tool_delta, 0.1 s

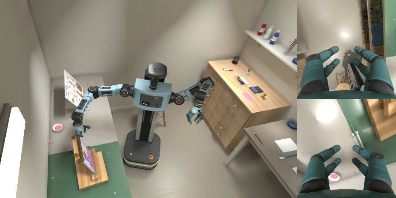R -397 1429 966, 1 100 1, -18 1 -98, 28, tips 19 -22 131, 19 22 131, -19 22 131, -19 -22 131. L 476 1134 945, -4 95 -31, -98 -9 -15, 36, tips 19 26 131, 19 -26 131, -19 -26 131, -19 26 131. Base. Camera 1589, 8 70 71, 99 -12 0

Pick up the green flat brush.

R496532543498494464501t500500500i500500500m500500500r500500500 L500499500500500500501t500500500i500499500m500500500r500500500 B500500500
